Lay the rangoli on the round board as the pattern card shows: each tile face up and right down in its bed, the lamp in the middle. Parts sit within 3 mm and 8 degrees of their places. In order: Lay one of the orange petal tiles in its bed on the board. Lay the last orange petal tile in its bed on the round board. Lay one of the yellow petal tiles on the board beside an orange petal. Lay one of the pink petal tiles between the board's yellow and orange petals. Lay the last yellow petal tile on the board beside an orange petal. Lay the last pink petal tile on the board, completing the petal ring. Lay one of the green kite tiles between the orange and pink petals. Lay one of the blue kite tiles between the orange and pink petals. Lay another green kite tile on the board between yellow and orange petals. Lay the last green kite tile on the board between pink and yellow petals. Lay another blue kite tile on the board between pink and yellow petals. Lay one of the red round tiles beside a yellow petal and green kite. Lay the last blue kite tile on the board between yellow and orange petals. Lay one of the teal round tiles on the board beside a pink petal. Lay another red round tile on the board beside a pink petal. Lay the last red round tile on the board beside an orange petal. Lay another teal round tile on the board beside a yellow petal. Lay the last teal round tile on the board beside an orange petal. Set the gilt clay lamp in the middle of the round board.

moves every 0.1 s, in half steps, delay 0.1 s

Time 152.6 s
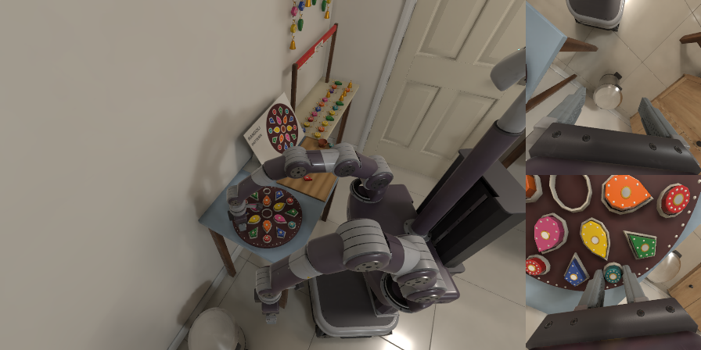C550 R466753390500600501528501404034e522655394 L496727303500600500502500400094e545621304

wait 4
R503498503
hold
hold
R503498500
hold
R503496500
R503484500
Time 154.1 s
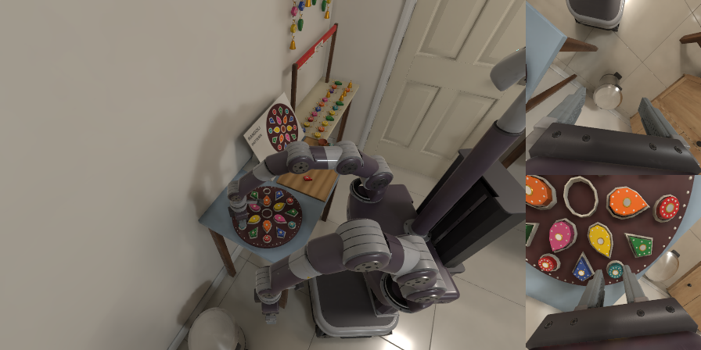C550 R468744392499600501528501404034e526647396 L496727303500600500502500400094e545621304

R563478565498502499500
R578490581498504499500
R587496589
R590498591501504498500
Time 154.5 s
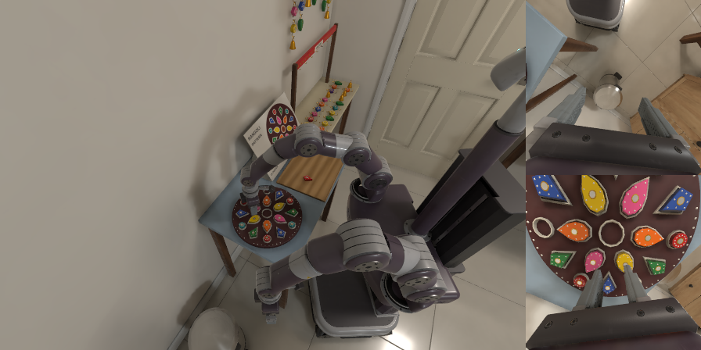C550 R481742406499600500526500403038e532638403 L496727303500600500502500400094e545621304

R592498593501504498500
R592500593501504498500
R593500594501504498500
R592500593501504498500
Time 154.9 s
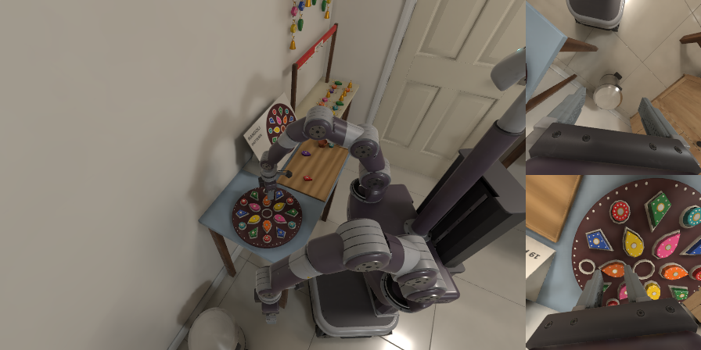C550 R500742426499600499523500403038e541630414 L496727303500600500502500400094e545621304

R592498593501504498500
R592498593503504497500
R593500591503504497500
R593500591501504498500
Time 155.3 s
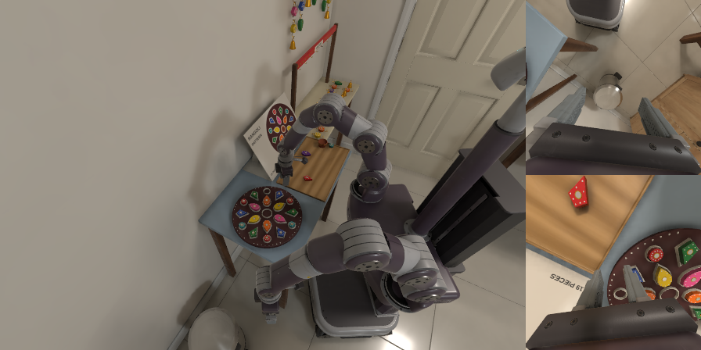C550 R519741445499600499520500402038e551626425 L496727303500600500502500400094e545621304

R592498593501504498500
R592500593503504497500
R592500593503506497500
R592498593
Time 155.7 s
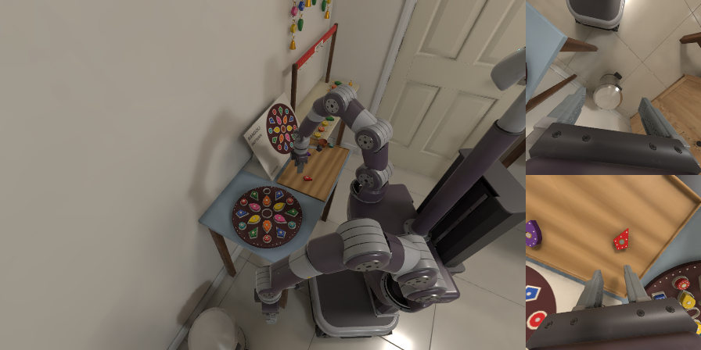C550 R538742465499600499517499402038e562625437 L496727303500600500502500400094e545621304

R592498593501504498500
R592498593503504500500
R593500591503504497500
R593500591503504497500
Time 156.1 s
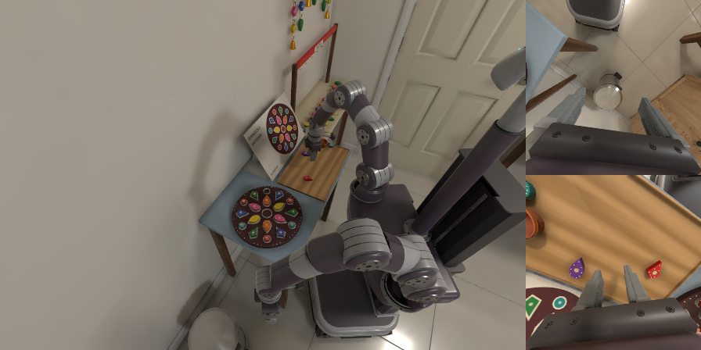C550 R557742485499600499514499401038e573626448 L496727303500600500502500400094e545621304

R592500593503504497500
R595502592501504498500
R592506590501504498500
R584516583504504498500
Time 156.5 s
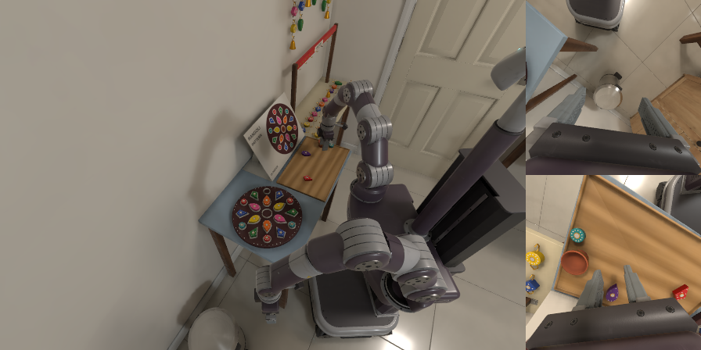C550 R576742505499600499512499401038e584632458 L496727303500600500502500400094e545621304

R572522570504504498500
R551520548
R532514530
R517506514
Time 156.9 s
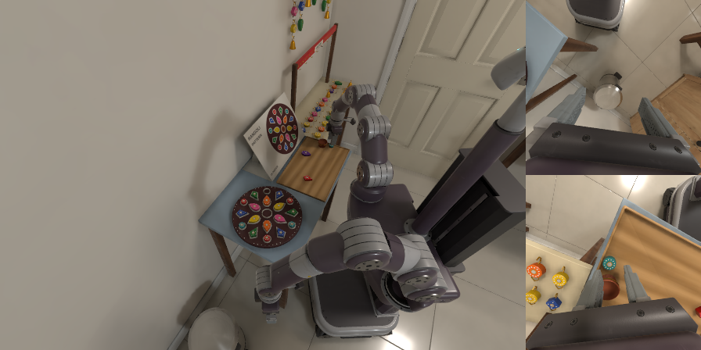C550 R590747518499600499509500400038e593642467 L496727303500600500502500400094e545621304

hold
hold
hold
hold
hold
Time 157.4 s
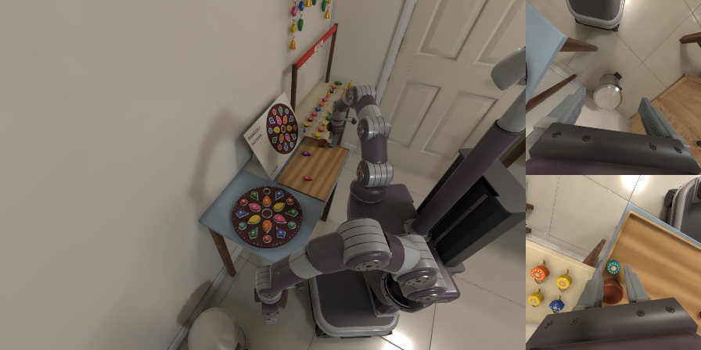C550 R590747519500600500509500400038e593642468 L496727303500600500502500400094e545621304

R500500497
hold
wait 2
R500510500
R497524500
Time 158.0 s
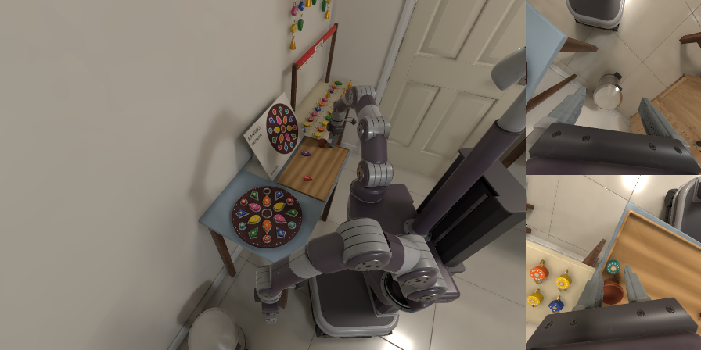C550 R590748519500600500509500400038e593643468 L496727303500600500502500400094e545621304

R498532499
R500530500
R501522498
R501512498
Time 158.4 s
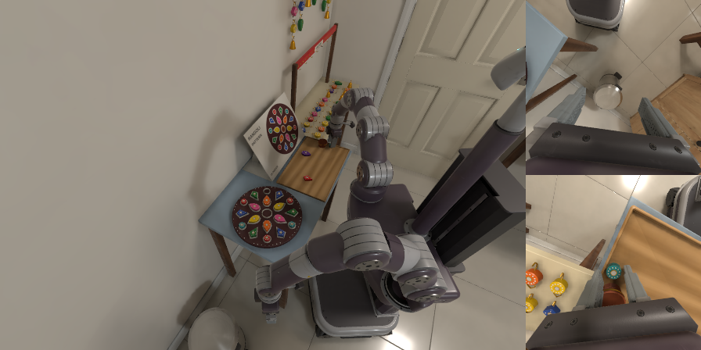C550 R590754519500600500509500400038e593647470 L496727303500600500502500400094e545621304

hold
hold
R501498498500500500462
hold
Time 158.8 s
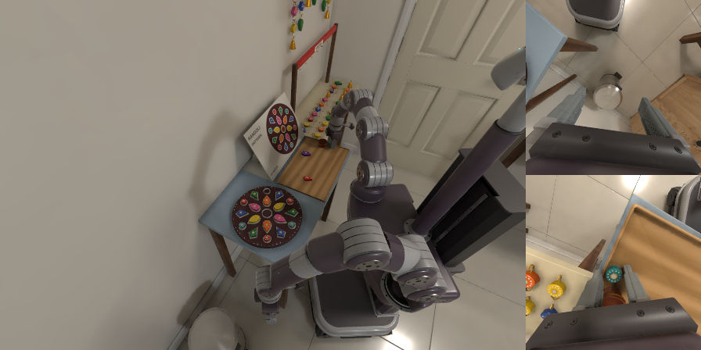C550 R590756519500600500509500400038e593648470 L496727303500600500502500400094e545621304

hold
hold
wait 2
R501484498
R501468498
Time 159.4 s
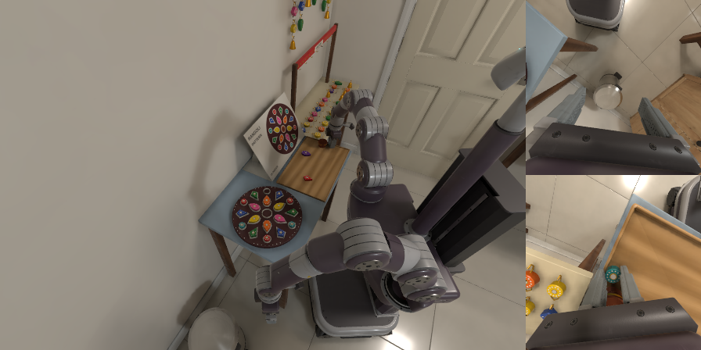C550 R590756519500600500509500400027e593648470 L496727303500600500502500400094e545621304

R501454496
R500446494
R486456486
R469470471
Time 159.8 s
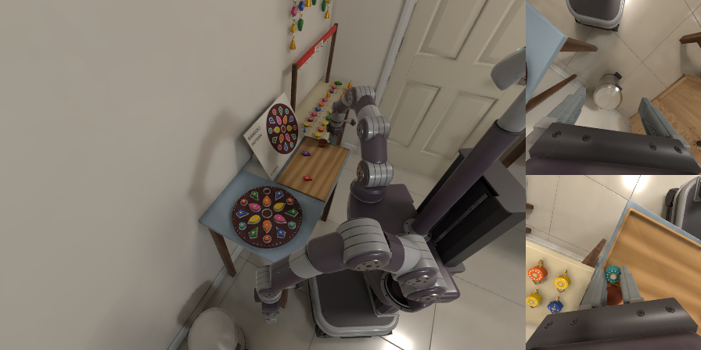C550 R589747519500600501509501400027e593642468 L496727303500600500502500400094e545621304

R446486452499502502500
R425494437499504502500
R411498425
R406498419499502502500
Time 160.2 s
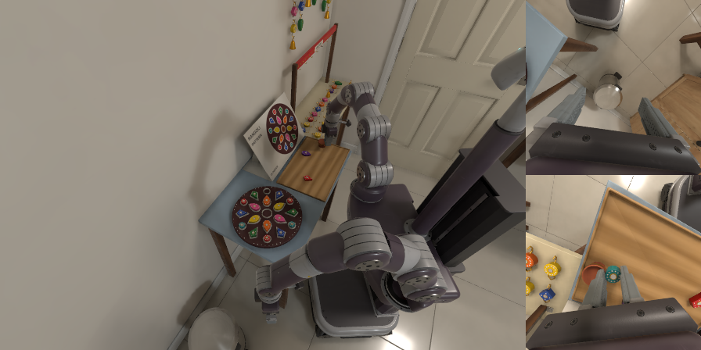C550 R578744510500600501508501400027e587636462 L496727303500600500502500400094e545621304

R404498415499502502500
R405498418499502502500
R403498416499504502500
R403498416
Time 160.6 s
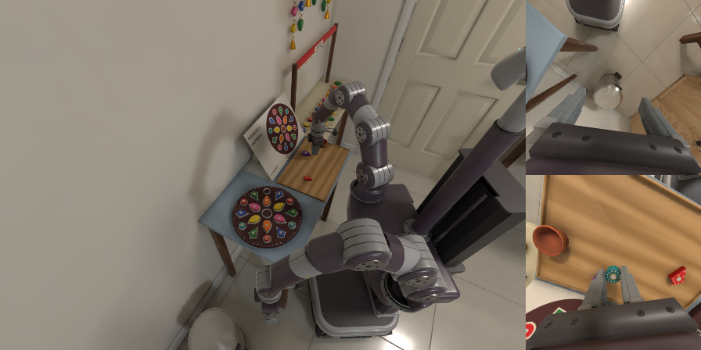C550 R558743492500600501506501400027e575630453 L496727303500600500502500400094e545621304

R403498416499502502500
R404498415497502503500
R406498416497502503500
R405498418499502502500
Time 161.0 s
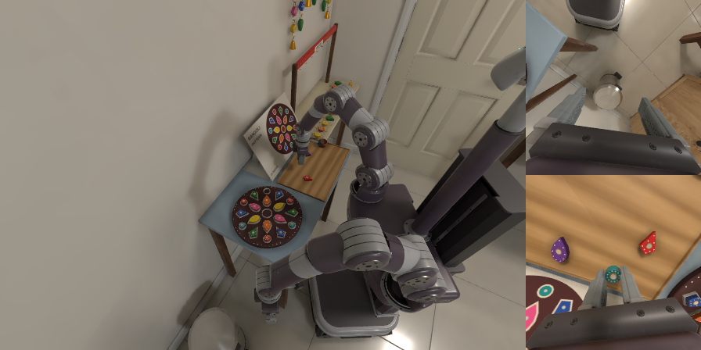C550 R535743473500600501504501400027e560629441 L496727303500600500502500400094e545621304

R405498418499504502500
R402500415
R403500416497502503500
R406504419497502503500
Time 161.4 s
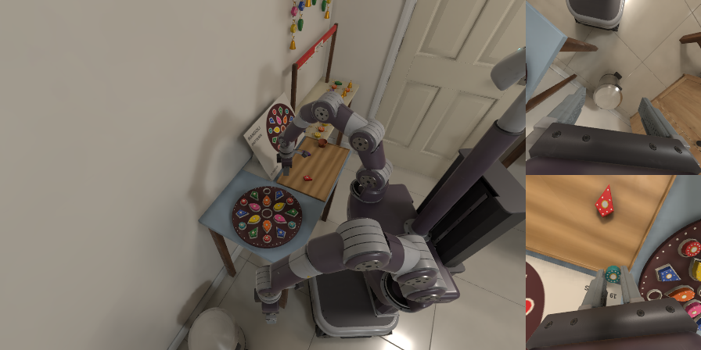C550 R517743457501600501502501400027e551630433 L496727303500600500502500400094e545621304

R414510425
R425514434499502502500
R448514454
R468512473
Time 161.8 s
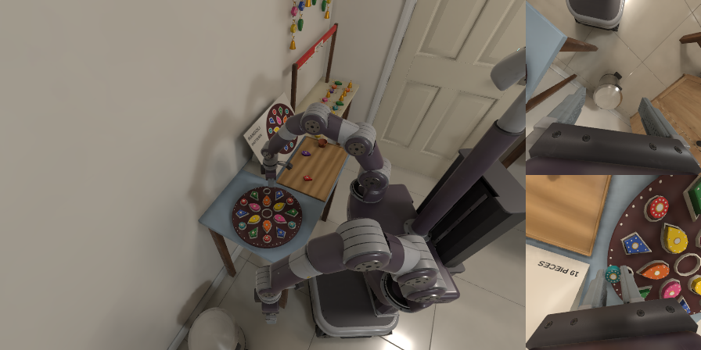C550 R499746442501600500500500400027e540635424 L496727303500600500502500400094e545621304

R485506487
hold
hold
hold
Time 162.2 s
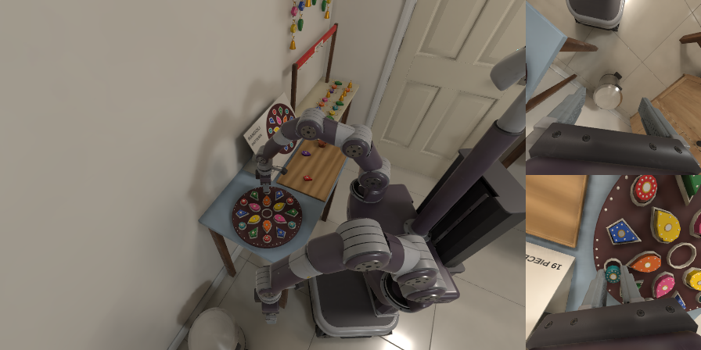C550 R494747438500600500500500400027e537637422 L496727303500600500502500400094e545621304

hold
R503506500
R503514500500502500500
R503518500
R501516498
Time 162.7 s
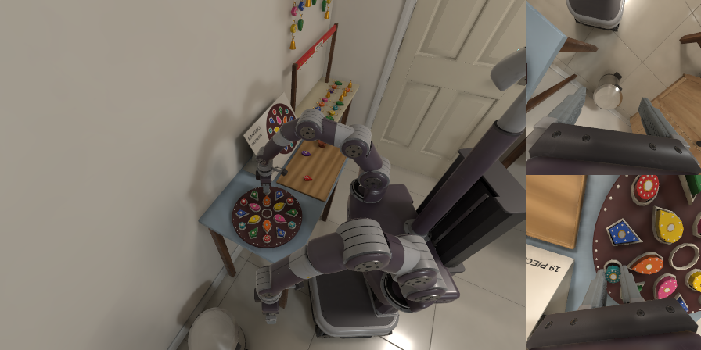C550 R495750438501600500499500400027e536639423 L496727303500600500502500400094e545621304

R501512498
R501506498500500503514
R503502500500500503507
R503500500500500500500
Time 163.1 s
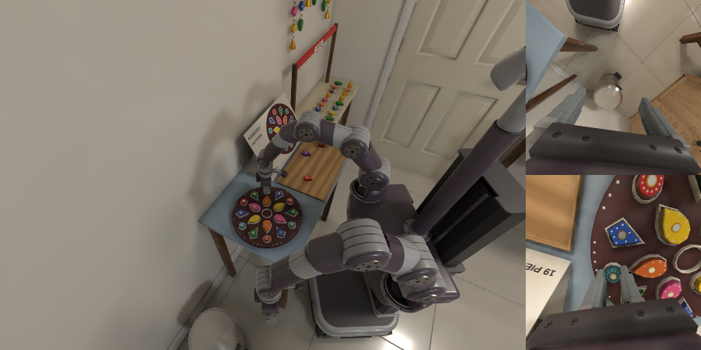C550 R495752438500600500499500400039e536640423 L496727303500600500502500400094e545621304

hold
hold
hold
R501484498
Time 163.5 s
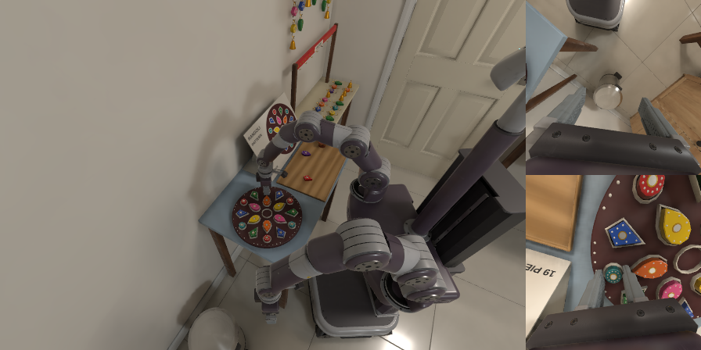C550 R495753438500600500499500400034e536641423 L496727303500600500502500400094e545621304

R503468500
R511454509
R525452521500498500529
R543462542
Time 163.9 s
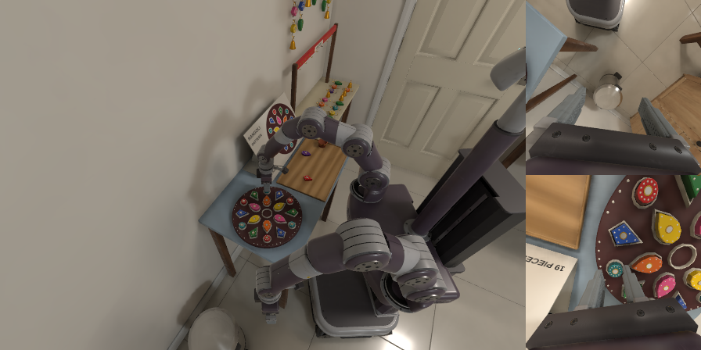C550 R496746439500600500499500400034e538636423 L496727303500600500502500400094e545621304

R562478560
R576490574
R585496582501498498500
R588498584
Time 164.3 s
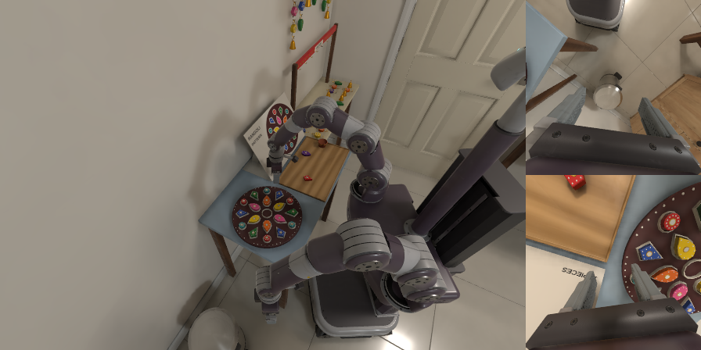C550 R509742453499600499500499400063e547631429 L496727303500600500502500400094e545621304

R590500586501498498500
R589500587501498498500
R587500586501498498500
R590498586
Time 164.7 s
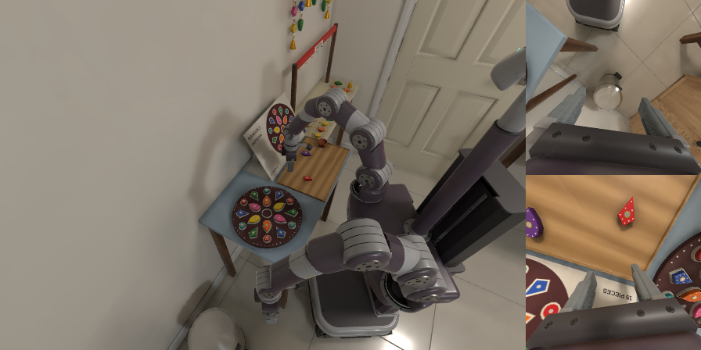C550 R527742471499600499502499400063e557629440 L496727303500600500502500400094e545621304

R590498586501498498500
R588498584
R590500586504498498500
R590500586
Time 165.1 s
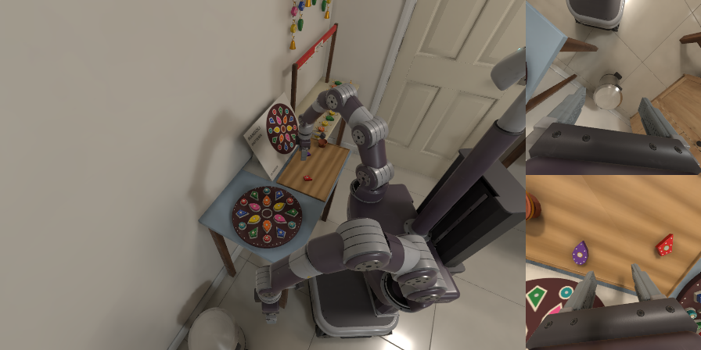C550 R548742492499600499503499400063e570631452 L496727303500600500502500400094e545621304

R588498584501498498500
R588498584501498498500
R587502583
R579506577
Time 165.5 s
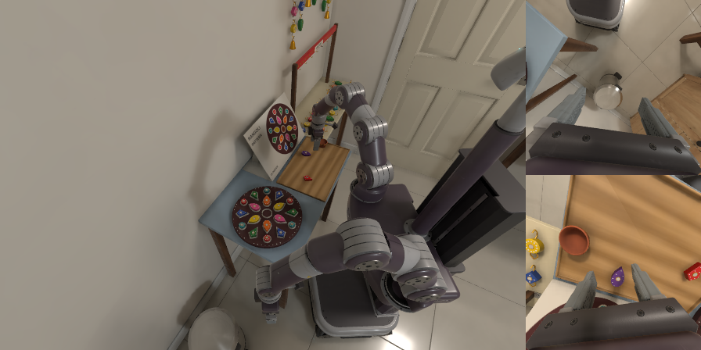C550 R564742508499600499504499400063e578635459 L496727303500600500502500400094e545621304

R569510563501498498500
R551510545
R531506529
R515502513
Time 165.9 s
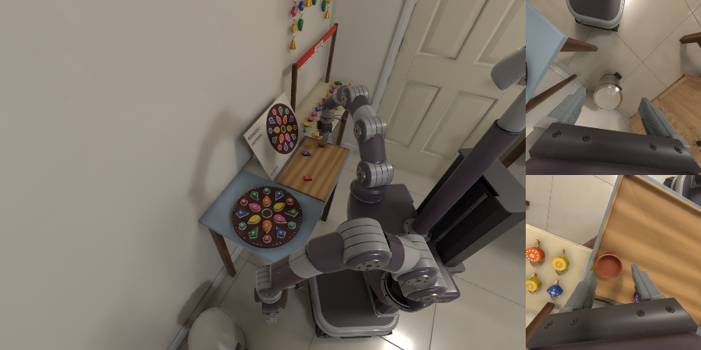C550 R577744520499600499505499400063e586642467 L496727304500600500502500400094e545621304

hold
R503500500503500500500
hold
R501498498
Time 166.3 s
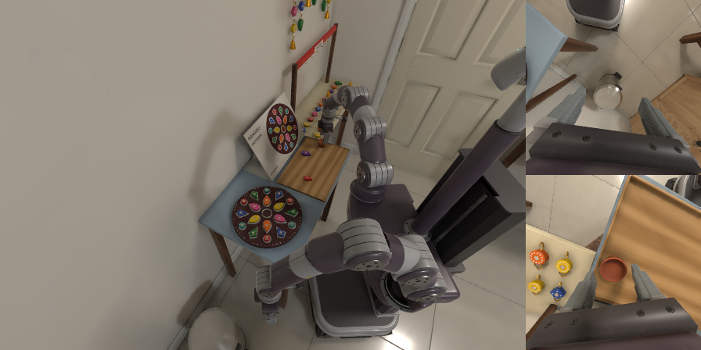C550 R578744521500600500505500400063e586643468 L496727303500600500502500400094e545621304

R500498497
R498510499500506500500
R497522500500512500500
R497530500500510500500
R498530499
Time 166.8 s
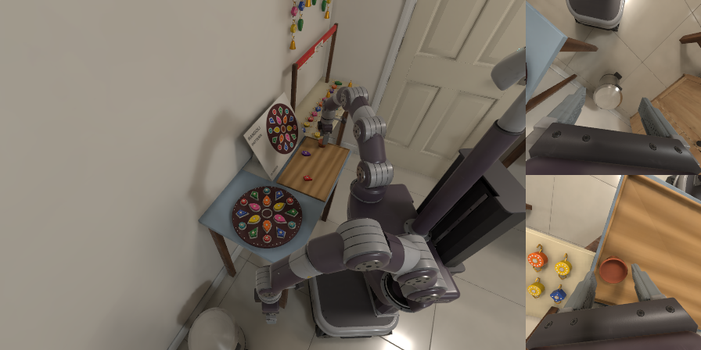C550 R577747521500600500501500400063e586645469 L496727303500600500502500400094e545621304

R503522497
R503510497
R501504498
R501500498
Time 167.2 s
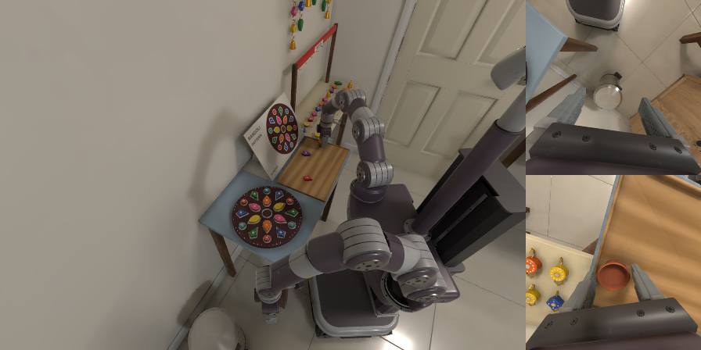C550 R577752521500600500499500400063e586648470 L496727303500600500502500400094e545621304

hold
R501498498500500500460
R501498498500500500460
R501498498500500500460
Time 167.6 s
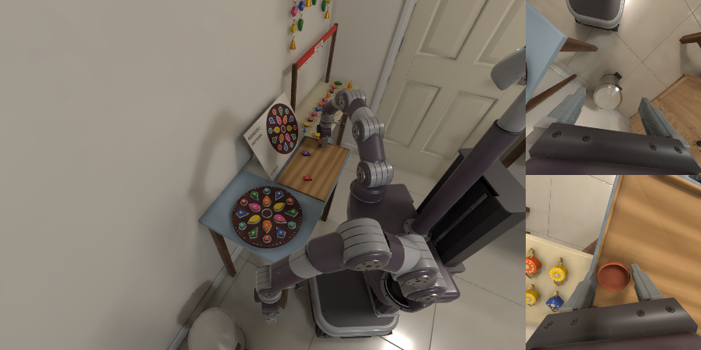C550 R577752521500600500499500400052e586649470 L496727303500600500502500400094e545621304

R501498498500500500490
R501498498500500500490
R501498498500500500490
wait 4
R501484498
R501468496
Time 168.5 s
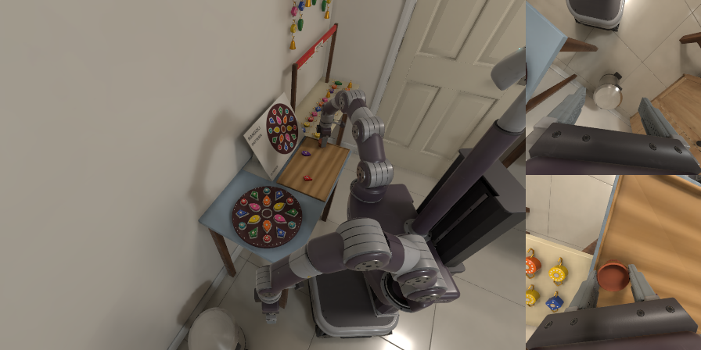C550 R577752522500600500499500400052e586648470 L496727303500600500502500400094e545621304

R496452489
R488446480
R471454457
R453472432
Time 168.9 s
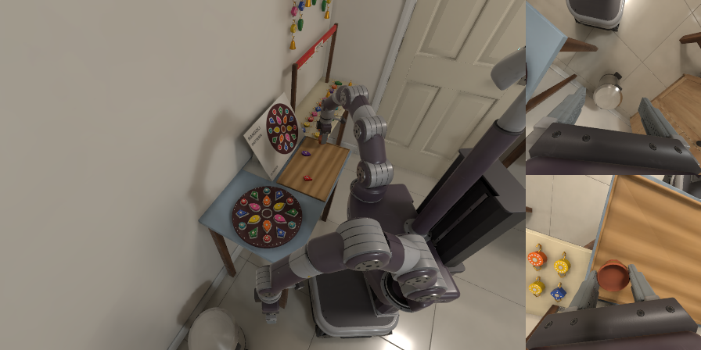C550 R575743519500600500499500400052e585642467 L496727303500600500502500400094e545621304

R437486410
R427494397499500502500
R422496388e455458451 Le500502500
R423498389
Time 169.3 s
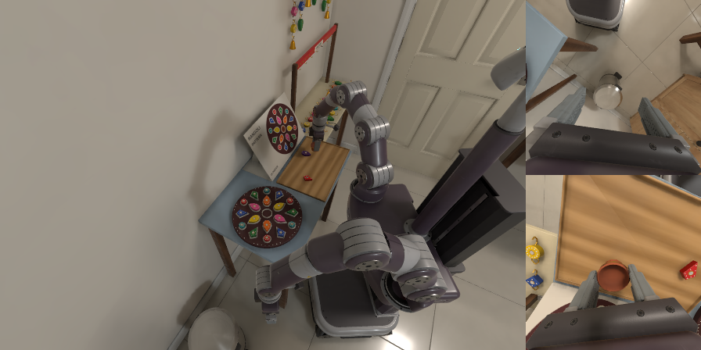C550 R559740496500600501499501400052e575630454 L496727303500600500502500400094e545621304

R423498389
R421498389
R422498388499502502500
R420498386
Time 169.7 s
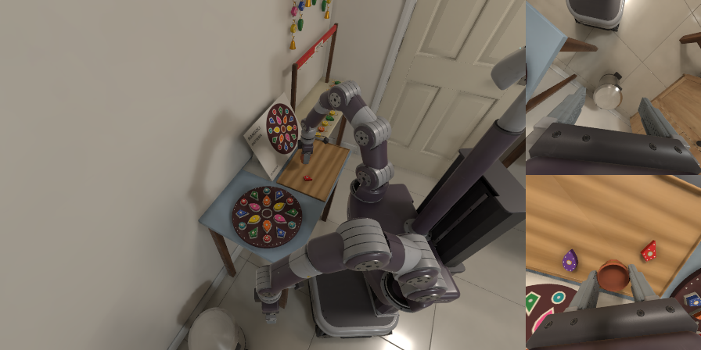C550 R544740476501600501499501400052e568625445 L496727303500600500502500400094e545621304

R422498388
R422498388496500502500
R422498388
R422498388
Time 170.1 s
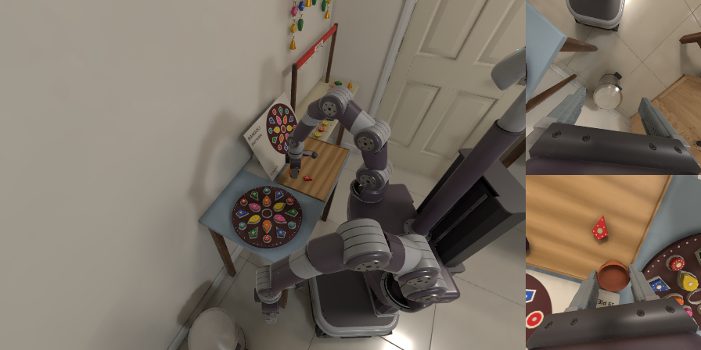C550 R528740452501600501498501400052e558623432 L496727303500600500502500400094e545621304

R420498386
R422498388
R422500388496502502500
R422504390
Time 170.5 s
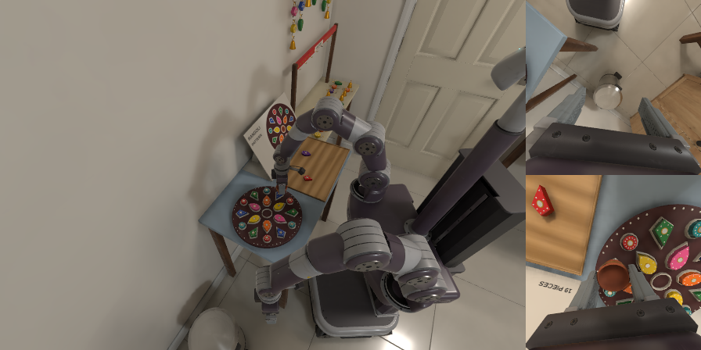C550 R511740429501600501498501400052e548624418 L496727303500600500502500400094e545621304

R430510400
R440514413
R456514437
R474512463
